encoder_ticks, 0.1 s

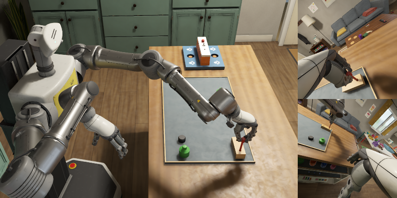R joints 94 82 -52 144 -90 99 -85, 379 -220 195, 0 0 -100, 98 -21 0, 104, tips 9 -10 133, 25 112 135, 7 113 135, -11 113 131. L joints 103 12 -102 41 85 -65 75, 872 -4 112, 0 0 -100, -94 -34 0, 10, tips 16 -38 134, 26 -63 136, 7 -64 135, -11 -43 69. Torso joints 557. Base. Camera 699 -944 1052, -17 75 -63, 98 21 -2
3118,2979,1454,3688,1027,3174,1081,104,9,-10,133,25,112,135,7,113,135,-11,113,131,3220,2189,883,2514,3009,1305,2904,10,16,-38,134,26,-63,136,7,-64,135,-11,-43,69,557,0,0,2048

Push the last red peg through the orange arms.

3119,2979,1454,3688,1028,3175,1082,104,9,-10,133,25,112,135,7,113,135,-11,113,131,3247,2211,905,2522,3018,1277,2881,0,17,-48,131,25,-57,134,7,-60,134,-11,-43,66,557,0,0,2048
